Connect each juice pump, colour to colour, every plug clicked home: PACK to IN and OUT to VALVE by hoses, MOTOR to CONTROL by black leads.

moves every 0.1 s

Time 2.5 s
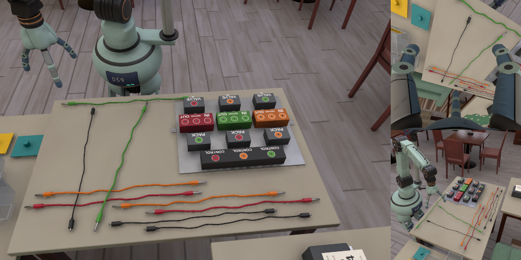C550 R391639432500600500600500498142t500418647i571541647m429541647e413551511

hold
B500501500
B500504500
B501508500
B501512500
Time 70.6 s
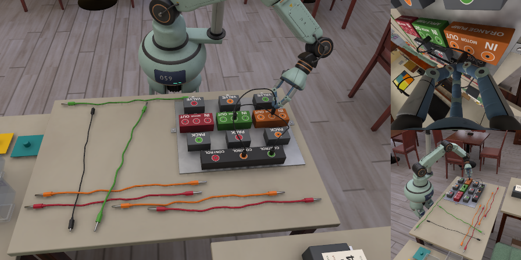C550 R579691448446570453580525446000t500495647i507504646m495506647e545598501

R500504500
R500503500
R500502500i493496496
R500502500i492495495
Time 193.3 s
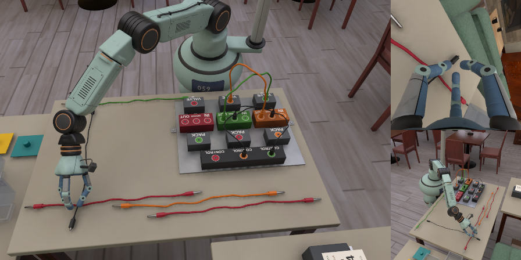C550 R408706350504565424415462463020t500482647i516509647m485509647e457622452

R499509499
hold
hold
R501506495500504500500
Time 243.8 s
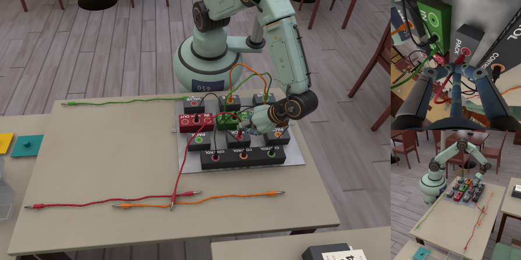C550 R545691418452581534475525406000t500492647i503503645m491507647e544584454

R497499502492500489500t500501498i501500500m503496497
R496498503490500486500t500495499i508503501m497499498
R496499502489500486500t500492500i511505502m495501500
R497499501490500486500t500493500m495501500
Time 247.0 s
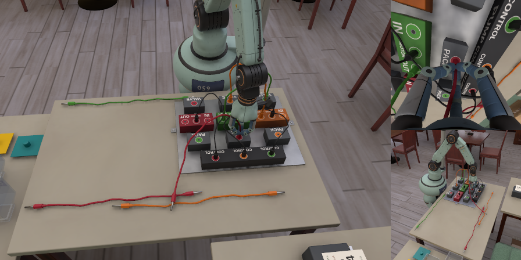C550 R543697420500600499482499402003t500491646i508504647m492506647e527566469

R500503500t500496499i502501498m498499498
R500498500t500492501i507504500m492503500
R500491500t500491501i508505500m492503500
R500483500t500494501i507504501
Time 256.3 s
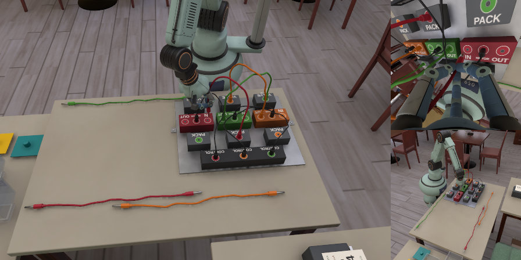C550 R513684439541590516421526556003t500492648i508504644m491507648e505559479

hold
hold
hold
hold
R501503500499500505500
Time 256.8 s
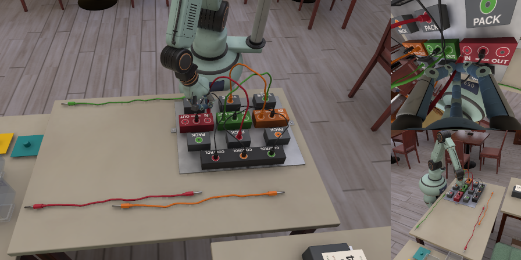C550 R513684439541590515421526555003t500492648i508504644m491507648e505559479

R502506500499500508500
R502506500499500506500
R500505500
R499504500
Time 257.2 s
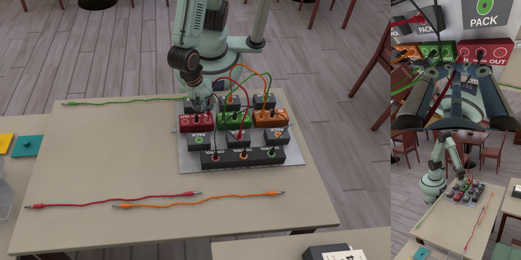C550 R513687439533593514419521555003t500492648i508504644m491507648e507559480

R500504500
R500503500
R500503500
R500504500
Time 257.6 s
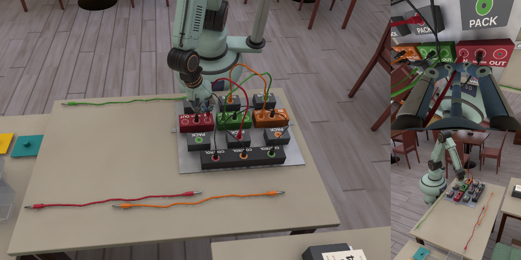C550 R513688439534593514419521555003t500492648i508504644m491507648e507560478

R500505500
R500506500
R500505500
R500503500
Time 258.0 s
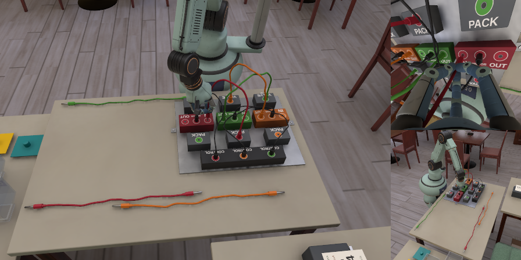C550 R513691439534593514419521555003t500492648i508503644m491507648e506561477

hold
hold
R501500501498500507500
R502500502495500513500t500506496i500501500m507494495
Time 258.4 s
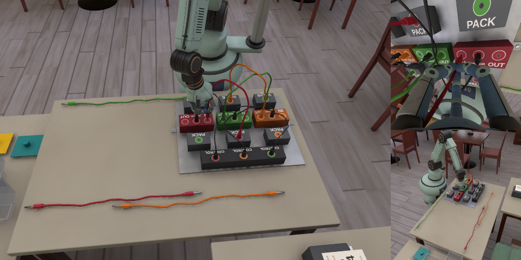C550 R513691439527595512418516555003t500492648i508503644m491507648e507560478

R504500503494500515500t500498498i504503502m500498498
R503501503494500515500t500493498i506504502m496500498
R502503502493500515500t500492499i506504502m495501499
R502504501493500514500t500493500m495502500
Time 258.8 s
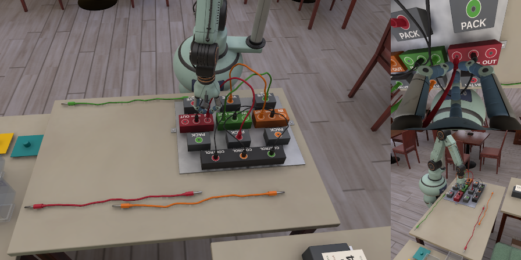C550 R513692440505600502416503554014t500485646i513507646m487507646e513556484

R502503501496500509500t500497500m498501500
R501501500
R500500500t500501500
hold
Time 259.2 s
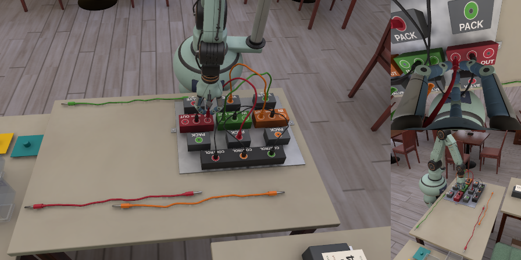C550 R514692440500600500416500554017t500483647i514508646m486508646e515556485

hold
hold
hold
R501500501t500505500i496498500m504498500
R501500502
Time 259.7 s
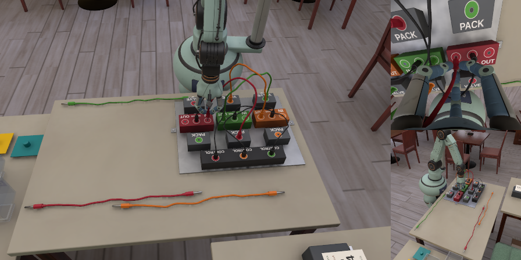C550 R514692441500600500416500554012t500486647i513507647m488507646e515556486

R501500502t500505500i496498500m504498500
Rt500505500i496498500m504498500
R500501500t500500499i496498500m499500500
R500502500t500499500i496498500
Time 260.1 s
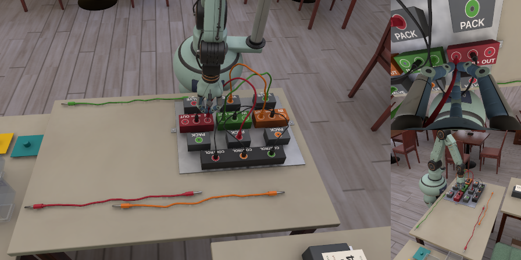C550 R514692441500600500416500554006t500489647i509505647m490507647e515556486

R500506500t500502499i499500499m501498499
R500510500t500508497i493496496m509495496
R500513500m509495496
R500515500
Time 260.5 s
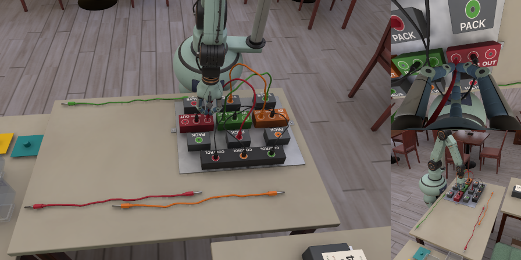C550 R514695441500600500416500554005t500490646i508505646m490507646e515557484

R500517500i494496497
R500518501
R500520502
R501517502
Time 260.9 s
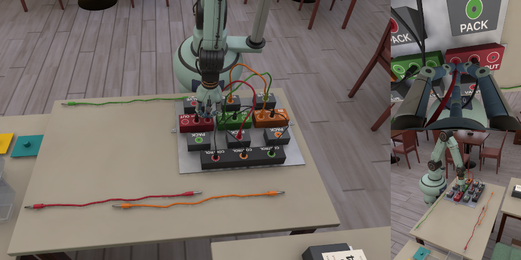C550 R514698440500600500416500554004t500490646i508505645m491507646e515559479

R501515502
R501515502
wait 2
R500510502t500504498i495497498m506495497
R500506502t500499500i500499500m501498500
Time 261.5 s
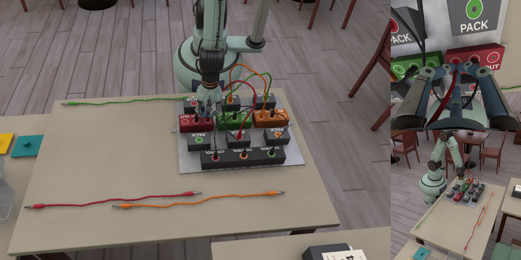C550 R514698440500600499416500554005t500490646i508505645m491507646e515559479

R501502502t500494500i505503501m496501500
R501498502500502500500t500493501i507504502m494502501
R501492501500510500500t500493501i507504501m493503501
R500484500500517500500i504503501m496502501
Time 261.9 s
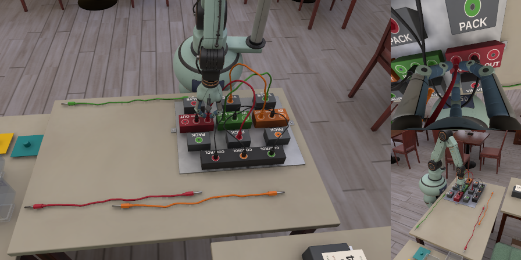C550 R514697441500600500419500559017t500483647i514508647m486508646e515558482

R500473500500512500500t500499500i501501500m499501500
R500463500
R500455500
R500450500
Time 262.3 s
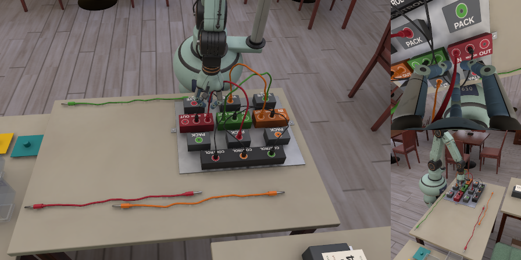C550 R514681441500600499426501567020t500482647i516509647m485509646e515552496

R500450500
R500453500499497500500
R500463500497490500500
R499474501495483500500
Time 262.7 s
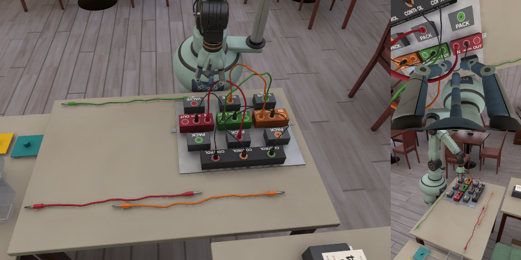C550 R514661441500600497422502562020t500482647i516509647m485509646e516549513

R497478503494477500500
R495478506494473501500
R490483512496472501500
R486491518498472501500
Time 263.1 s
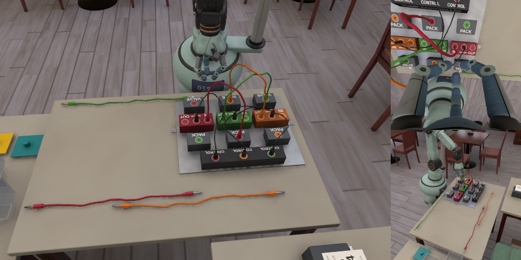C550 R512653443502599489406506533020t500482647i516509647m485509646e517548526

R483501520500472501500
R483508521503472501500
R483512521504473501500
R483513520504473500500
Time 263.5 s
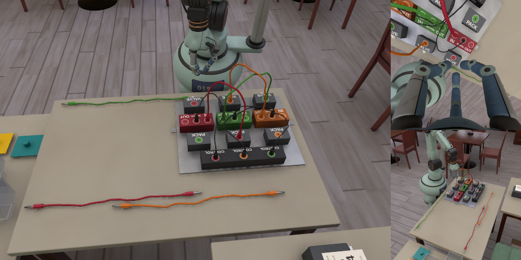C550 R505654452505600492400505492020t500482647i516509647m485509646e521549529

R483513520504474498500
R483513520504474497500
R483513520503475496500
R483513521502476495500
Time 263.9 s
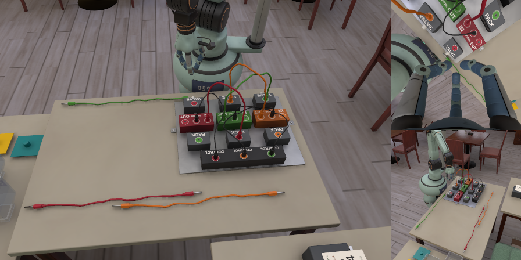C550 R498660461511599500411509455020t500482647i516509647m485509646e522549524

R483513521501478494500
R483513520501478493500
R482513520499478492500
R482513520498479491500
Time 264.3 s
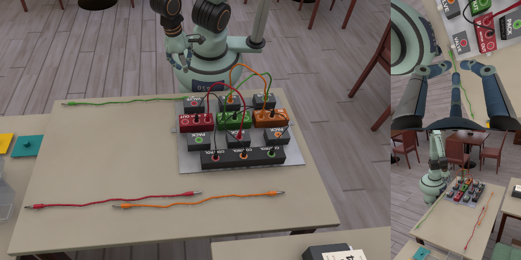C550 R490666471522597506436519425020t500482647i516509647m485509646e520549516

R483515520497480490500
R484517519496480488500
R486521516494480486500
R488524513492479485500
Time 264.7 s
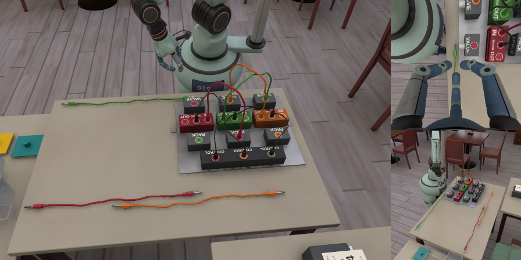C550 R483673479537592508465522409020t500482647i516509647m485509646e508550504

R491526510491478484500
R494528507489477484500
R497528503486477485500
R498528501485477485500
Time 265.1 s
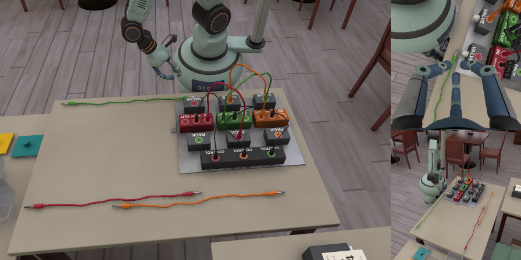C550 R481685482556582509502510400020t500482647i516509647m485509646e485559492

R499527500483478486500
R499526500482480487500
R499525501481482488500
R499523500482484490500
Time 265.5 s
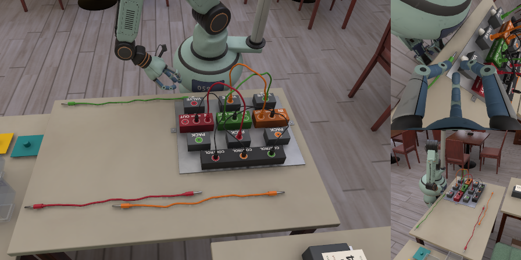C550 R481695482569572509529484406020t500482647i516509647m485509646e467571485

R500522500486488492500
R500521500490491493500
R500519500494495496500
R500516500
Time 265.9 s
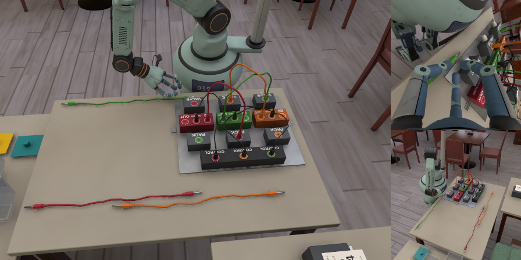C550 R481705482576564508541462417020t500482647i516509647m485509646e457582481

R500509501500500500500
hold
R500500500
hold
R501500500t500496500i503502500m497502500
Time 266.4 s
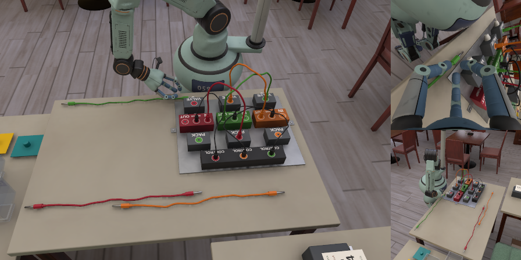C550 R481708482576564508541462417020t500482647i516509647m485509646e455584480

R508501501500501500500
R514503501
R514505500500502500500
R512506500m499500500
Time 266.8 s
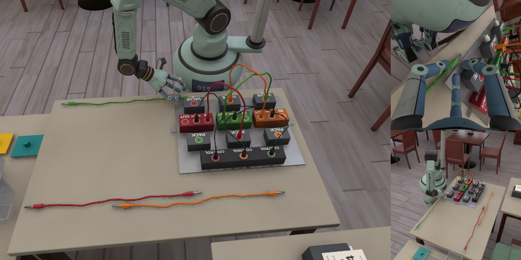C550 R485709482576564507539462416027t500478647i519511647m482511646e456584479

R508506500
R503506501
R501506500
R500504500
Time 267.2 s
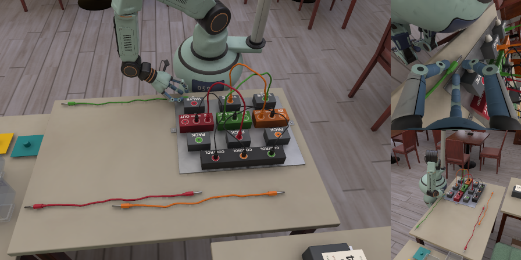C550 R487712482577564506539462416027t500478647i519511647m481511646e455586478

R500502503
R499501506
R499500507
R499501506
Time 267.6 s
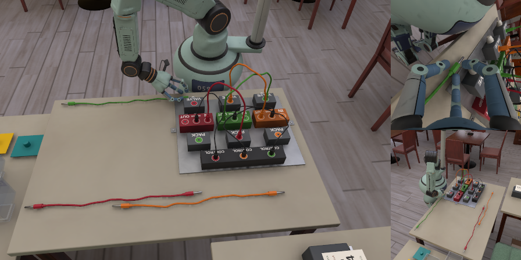C550 R487712484577564506539462416027t500478647i519511647m481511646e454587479

R500501506
R500501506
R500499503
R500497500
